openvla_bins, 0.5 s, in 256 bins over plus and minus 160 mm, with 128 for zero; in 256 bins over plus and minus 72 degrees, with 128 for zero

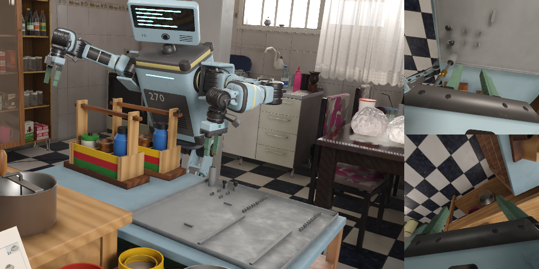R -702 -243 2022, -26 96 8, 59 22 -77, 110. L 34 65 1653, -12 95 28, -64 14 -75, 40. Base. Camera 1397, 7 -97 -23

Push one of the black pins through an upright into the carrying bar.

128 128 128 128 128 128 255 196 177 160 123 131 124 93 128 128 128
